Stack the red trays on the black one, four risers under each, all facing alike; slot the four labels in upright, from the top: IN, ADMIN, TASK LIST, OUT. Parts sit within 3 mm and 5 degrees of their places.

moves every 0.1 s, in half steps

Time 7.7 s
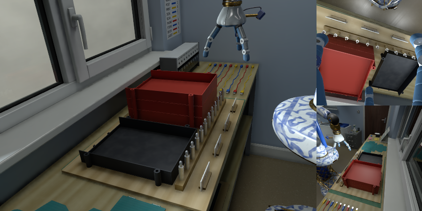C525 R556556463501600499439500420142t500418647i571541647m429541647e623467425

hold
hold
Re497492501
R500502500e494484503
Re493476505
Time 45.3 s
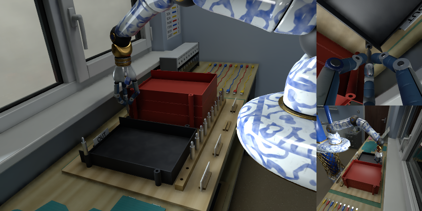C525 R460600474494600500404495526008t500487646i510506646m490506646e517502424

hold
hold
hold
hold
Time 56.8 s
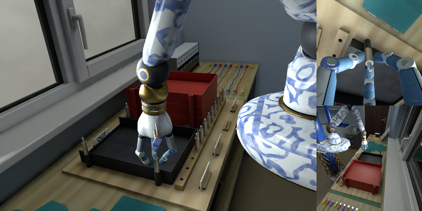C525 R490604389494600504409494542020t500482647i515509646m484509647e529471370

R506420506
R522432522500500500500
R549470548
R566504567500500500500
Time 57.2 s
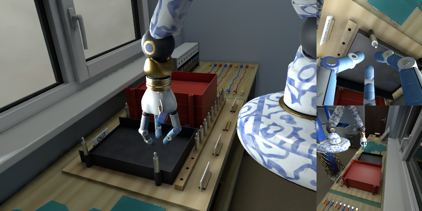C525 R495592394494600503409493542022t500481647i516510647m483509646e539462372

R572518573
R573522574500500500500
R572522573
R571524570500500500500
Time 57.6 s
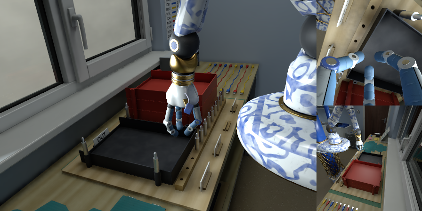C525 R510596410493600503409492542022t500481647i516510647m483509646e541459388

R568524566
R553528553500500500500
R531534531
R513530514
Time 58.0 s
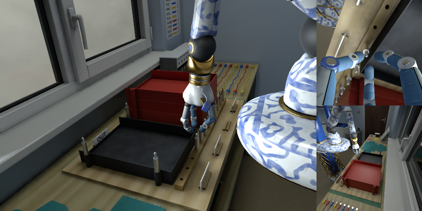C525 R521602421493600503409492541022t500481647i516510647m483509646e542461407

hold
hold
hold
R500500500
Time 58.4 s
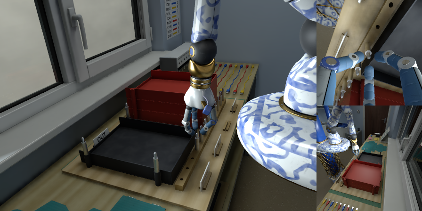C525 R522604421493600503409492541022t500481647i516510647m483509646e542462409

R500504500
R500520500
R500538500502500501500
R500546500
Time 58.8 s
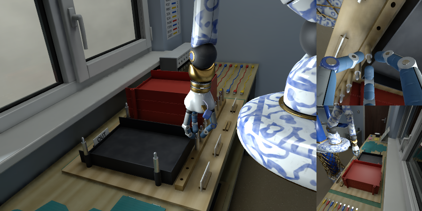C525 R522609421493600503409492541022t500481647i516510647m483509646e539466414

R500540500499500502500
R498524499
hold
hold
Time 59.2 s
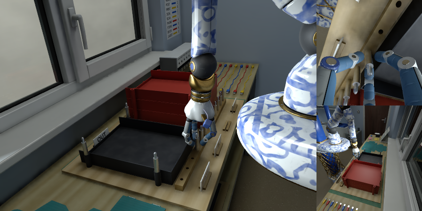C525 R521614421492600503409492541022t500481647i516510647m483509646e537471421

Rt500503500i498498500m502499500
Rt500505500i496497500m504498500
Rt500505500i495497500
Rt500505500i495497500m504498500
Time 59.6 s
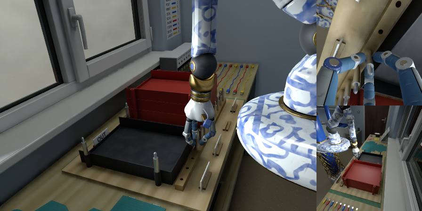C525 R521614421492600503409492541015t500485647i513508647m486508646e537471421

Rt500505500i495497500m504498500
Rt500501500i497498500m504498500
Rt500505497i493496495m507496496
Rt500511493i486492490m513492491
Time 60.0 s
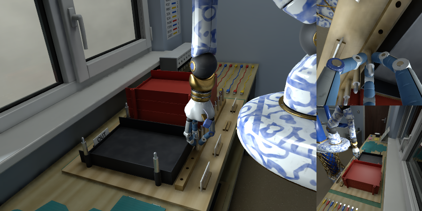C525 R521614421492600503409491541011t500487647i511506648m488507647e537471421

R502496501t500516491i480489486m518489487
R502478501i481490488m518490488
R501456503t500514493
R497436517500496500500
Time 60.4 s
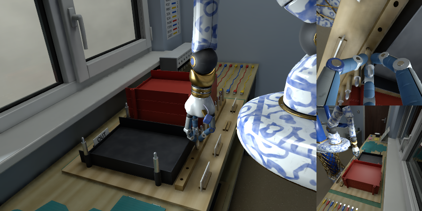C525 R522609421492600503409491541008t500489646i510505646m488506646e540466417

R490430538498492499500e525454422
R485446567499488497500e512476454
R481468590501484498500e499500497
R483482599501482498500e493512524
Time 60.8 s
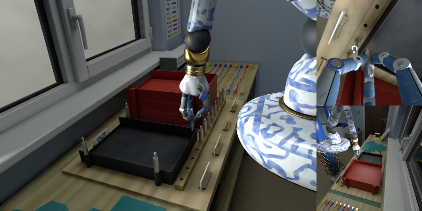C525 R519599432492600502407492535008t500489646i510505646m489507646e544461408

R484492590501484498500e490518534
R490512559501490498500
R495528529
R497522510
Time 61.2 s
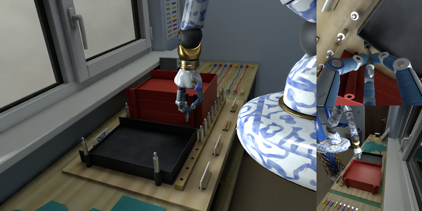C525 R516599448493600500404493526008t500489646i510505646m489507646e541465415

R499508502
hold
hold
R501502498
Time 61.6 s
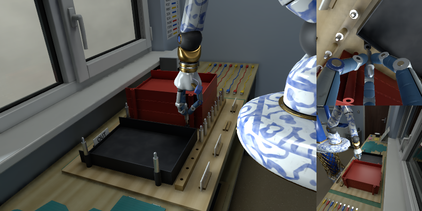C525 R516601448493600501404493526008t500489646i510505646m489507646e540466416

R503506499502498501500
R503510499503498502500
R501510498
R500508500i482492489
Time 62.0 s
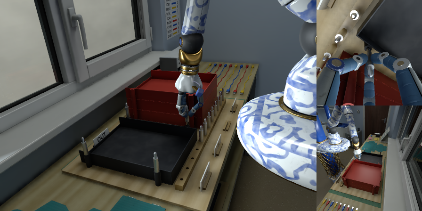C525 R516603448492600502403492525008t500489646i510505646m489507646e540467418

R500508500
R500510500
R500510500
R500508500
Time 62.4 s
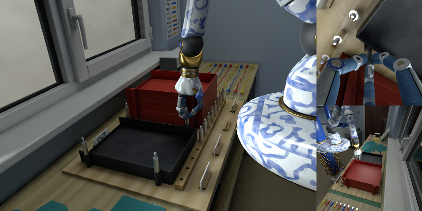C525 R516605448492600502403492525008t500489646i510506646m488507646e540468419

R500508500
R500510500
R500510500
R500508500
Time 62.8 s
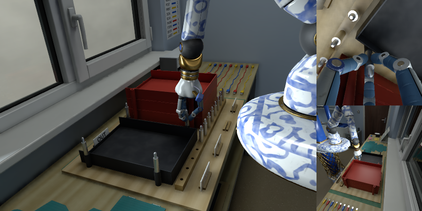C525 R516607448492600502403492525008t500489646i510506646m488507646e539469421

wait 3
Rt500508496i489495494m511493494
Rt500501499i498499499m502499499
Rt500499500i501500500m499500500
Rt500499500i501501500m499501500
Rt500498500i501501500m499501500
Rt500498500i502501500m498501500
Rt500497500i502501500
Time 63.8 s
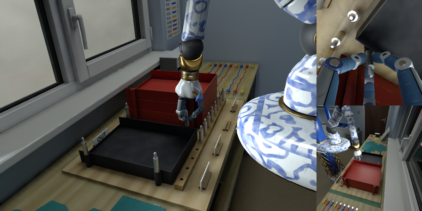C525 R516608448492600502403492525015t500485646i513507646m486508646e539470421

hold
Rt500498500i502501500
Rt500498500
R500492500t500497500i503502500m498501500
R500472500
R501450498
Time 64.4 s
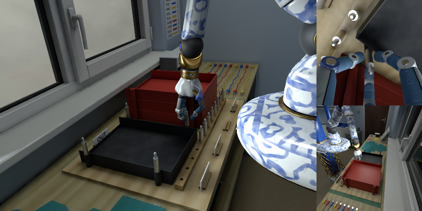C525 R516605448492600502403492525021t500481646i516509646m484509646e540468419

R504428498498502499500
R511432485498506499500
R526474457499514502500
R539514435499520502500
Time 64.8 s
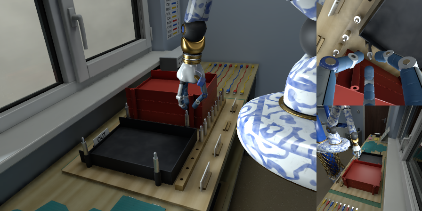C525 R519594444491600502405491530023t500481646i517510646m483510646e546460410

R542536434498520499500
R534542448498516499500
R521542471500510500500
R510532487500504500500
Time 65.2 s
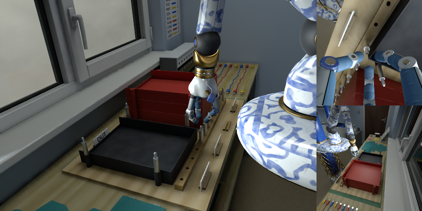C525 R526602433492600503409491541023t500481646i517510646m483510646e547461415

R503516495
hold
hold
R499520502
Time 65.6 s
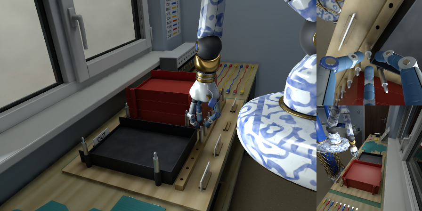C525 R527604432492600503409492541023t500481646i517510646m483510646e546463417

R498542503
R498548503
R500540500
R501522498
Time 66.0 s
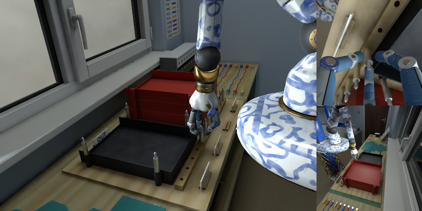C525 R526613432492600503409492541023t500481646i517510646m483510646e544470428

hold
hold
Rt500502500i498499500m502499500
Rt500505500i496498500m504498500
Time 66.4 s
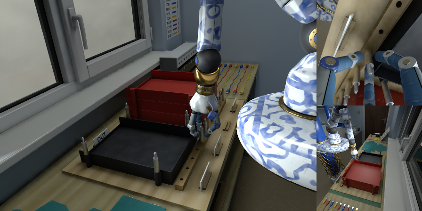C525 R526614432492600503409491541023t500481646i517510646m483509646e544471429

hold
R500500500t500505500i496498500m504498500
Rt500505500i496497500m504498500
Rt500505500i496497500m504498500
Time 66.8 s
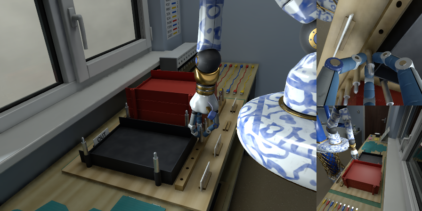C525 R526614432492600503409491541013t500486647i513508647m487507647e544471429

Rt500501500i499499500m501499500
Rt500505497i492496495m508495495
Rt500511493i485492490m515491490
Rt500515491i481489487m519489487
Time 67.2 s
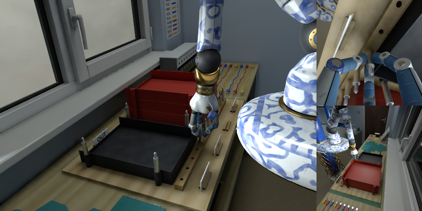C525 R526614432492600503409492541009t500488646i511506646m489506646e544471429

R500496500t500514492m518490488
R500476500
R498454503i482490489
R486434513t500513493m518491489
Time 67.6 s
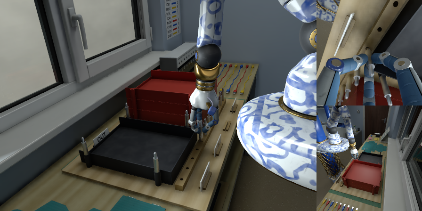C525 R526609433492600503409491541008t500489646i511506646m489506646e545467424

R470424524
R447434541498500499500
R430452559
R422462569e462518474
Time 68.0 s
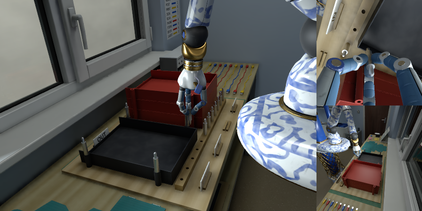C525 R516596441492600502409492541008t500489646i511506646m489506646e542461408

R422464569
R422464564
R422464569
R422464569
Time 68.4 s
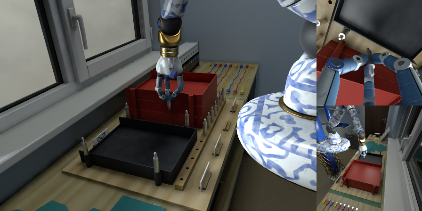C525 R499588456493600501409493541008t500489646i511506646m489506646e535467407

R423462567
R423464567500500500500
R422464569
R425464572
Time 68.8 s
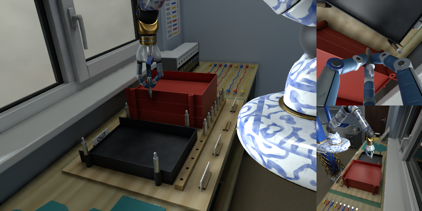C525 R482580471494600501409494542008t500489646i511506646m489506646e528476414

R429464573502500501500
R431468573
R438478566
R456502546
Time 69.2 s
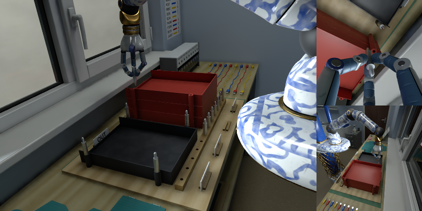C525 R468574486494600501409494542008t500489646i511506646m489506646e523491425

R477524524
R491520508
hold
hold
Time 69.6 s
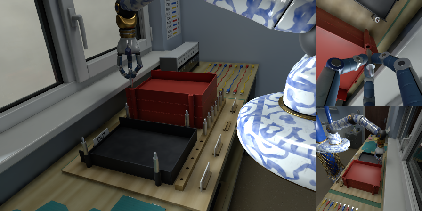C525 R465577489493600501409493542008t500489646i511506646m489506646e521497429

hold
R500500500
R500502500501500503500
R501504498502500504500
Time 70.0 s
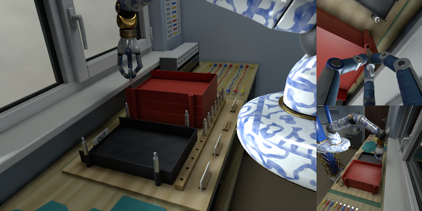C525 R465578489493600501409493542008t500489646i511506646m489506646e522496428

R501504498502500504500
R500506500
R500508500
R500510500
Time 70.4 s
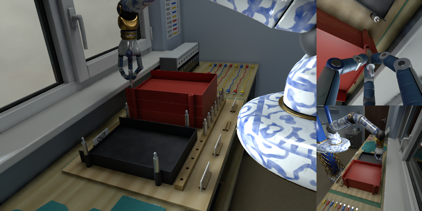C525 R465579489491600503410490542008t500489646i511506646m489506646e522495427

R500510500
R502508501
R500508500
R500508500i482491488
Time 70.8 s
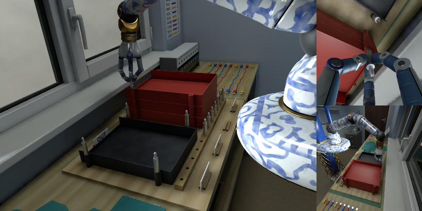C525 R465581489491600502410491542008t500489646i511506646m489506646e521496428

R500510500
R500510500
R500508500
R500508500e494506494
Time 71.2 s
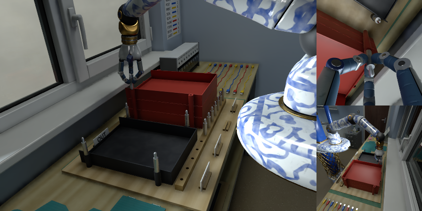C525 R465583489491600503410491542008t500489646i511506646m489506646e521497428

hold
R500502500
hold
hold
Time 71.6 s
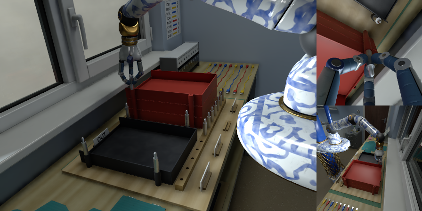C525 R465584489491600503410491542008t500489646i511506646m489506646e520498427

Rt500509495i486493492m514494492
Rt500503499i495498498m505498498
Rt500499500i501500500m499500500
Rt500499500i501501500m499500500
Rt500498500i501501500m499501500
Rt500498500i501501500m498501500
Rt500498500i502501500
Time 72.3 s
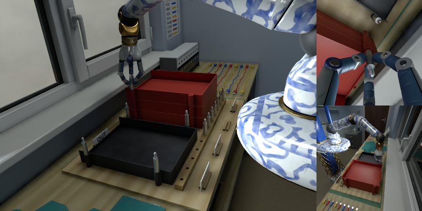C525 R465584489491600503410491542014t500486646i513508646m487507646e520498427

Ri501501499
Rt500498500i501501500m499501500
Rt500498500m499501500
R500496500t500496500i503501500m498502500
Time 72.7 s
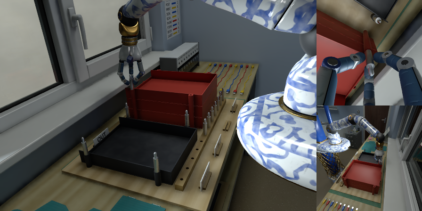C525 R465584489491600503410491542018t500483646i514509646m485508646e520498427

R500476500t500496500i503501500m497502500
R502452501
R503432499500502500500
R505424498502508501500
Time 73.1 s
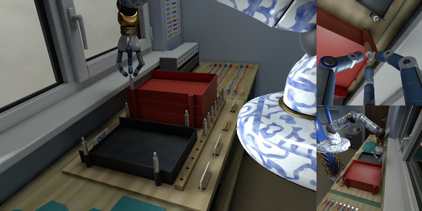C525 R465575489491600503410490542024t500480646i517510646m483510646e522494427

R515448494503520502500
R521482491503530502500
R521502491506534501500
R523510492506534501500
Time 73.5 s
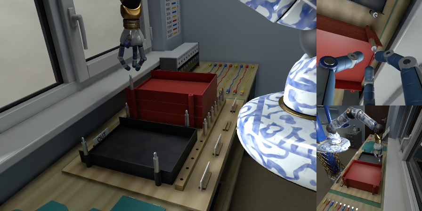C525 R469569488490599509422487561024t500480646i517510646m482510646e523486421

R524512490506536501500
R524512490506536501500
R524512490508536502500
R522514489508536502500
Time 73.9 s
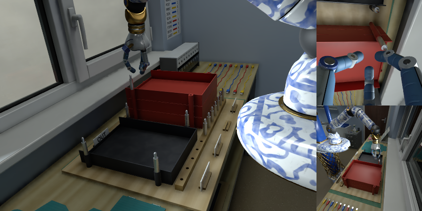C525 R475572486492598516441482579024t500480646i517510646m482510646e523482414

R522512489506534501500
R523512492506534501500
R523514492506536501500e487502465
R522514489508536502500e486506464
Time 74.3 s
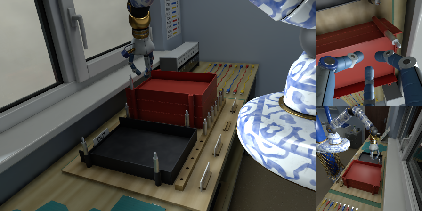C525 R480575484496597522464478591024t500480646i517510646m482510646e521481407

R522514489508536502500e486506467
R522512489506536501500
R521512491506536501500
R523514492506536501500
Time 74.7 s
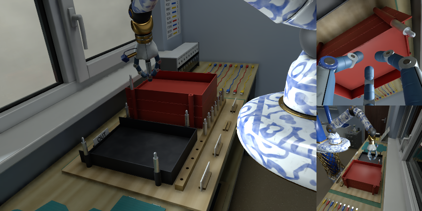C525 R485578482502596528491473596024t500480646i517510646m482510646e519482400

R523514492506534501500
R521514491508534502500
R522514489508536502500
R522512489506536501500
